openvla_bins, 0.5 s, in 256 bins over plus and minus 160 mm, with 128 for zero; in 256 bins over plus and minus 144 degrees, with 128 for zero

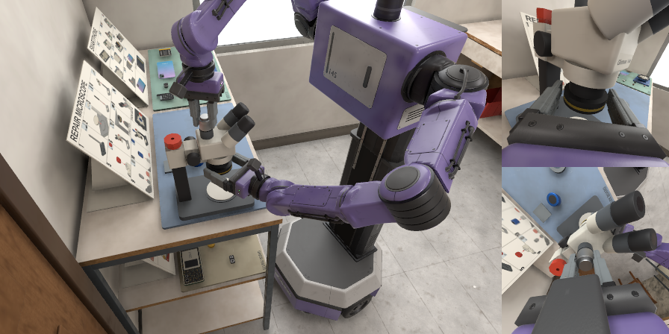R -112 -113 811, 0 72 69, 98 14 -15, 31. L -88 -8 923, -80 -42 43, 60 -56 58, 82. Base. Camera 1607, 0 -72 -70

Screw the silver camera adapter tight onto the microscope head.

128 128 128 128 105 106 115 128 128 128 128 128 128 222 128 128 128
